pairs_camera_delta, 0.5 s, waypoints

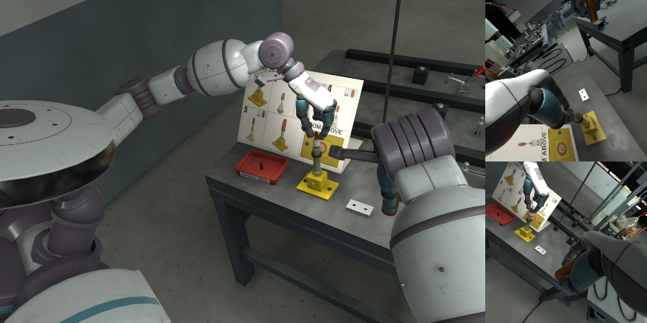R 289 69 710, 15 75 64, 46 -62 63, 19, tips 22 38 153, 30 81 155, 6 75 154. L 207 -82 1035, 14 76 64, -85 -24 47, 2, tips 26 -43 153, 24 -74 155, 9 -56 79. Camera 849, -14 -75 -64

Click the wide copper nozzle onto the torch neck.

R: position x=-9 y=-20 z=+27 grip=-15 thumb thumb_x=+1 thumb_y=+12 thumb_z=-3 index index_x=-1 index_y=-10 index_z=-3 middle middle_x=+0 middle_y=-2 middle_z=-1 | L: position x=-35 y=-45 z=-9 rotation rx=-0.3 ry=-2.3 rz=-2.0 grip=+9 thumb thumb_x=-4 thumb_y=+7 thumb_z=+0 index index_x=-1 index_y=-7 index_z=+0 middle middle_x=-1 middle_y=+2 middle_z=+12
